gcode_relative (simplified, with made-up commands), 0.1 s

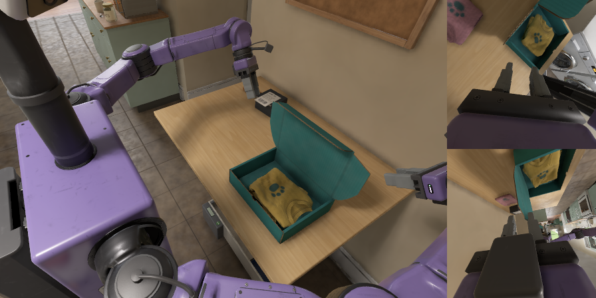R 642 -314 326, 14 70 -70, -98 19 -1, 28. L 614 189 295, 1 -50 -87, -83 -48 27, 37. Base. Camera 97 -404 795, 39 59 -71, 83 -55 0

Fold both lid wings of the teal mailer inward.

T2 G91 G1 X7.9 Y-0.4 Z3.2 A-2.1 B-3.9 C-3.5 S37.2
